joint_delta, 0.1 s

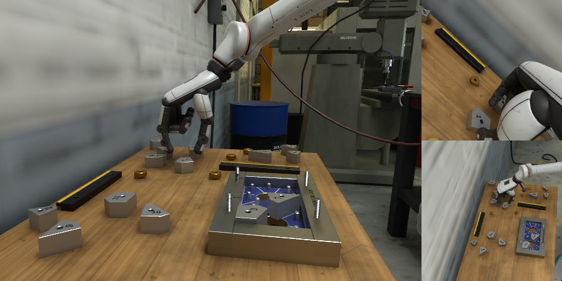R joints 21 23 95 25 38 -65, 716 -153 65, 3 0 -100, 99 17 3, 29, tips 21 31 177, 22 102 178, 9 62 106, -14 57 94, -30 56 85. Torso joints 455. Base. Camera 520 618 243, 16 -97 -20, -99 -16 1

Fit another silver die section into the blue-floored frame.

R500501501503498498501t500500500i500500500m500500500r500500500l500500500 B500500500
